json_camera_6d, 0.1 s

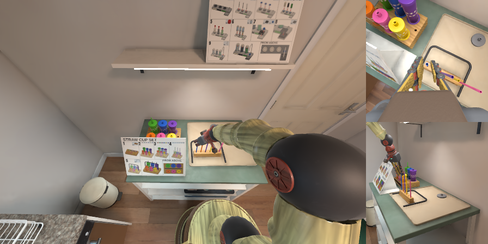R 106 139 845, -22 31 92, 86 -38 33, 22. Base. Camera 916, 0 -67 -74
{"arm": {"position": [0.106, 0.139, 0.845], "rotation": [-0.451, -0.873, 0.183, 0.864, -0.377, 0.334], "gripper": 0.022}, "base": [0.000, 0.000, 0.000]}

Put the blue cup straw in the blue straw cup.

{"arm": {"position": [0.105, 0.142, 0.852], "rotation": [-0.451, -0.875, 0.179, 0.864, -0.377, 0.333], "gripper": 0.022}, "base": [0.000, 0.000, 0.000]}
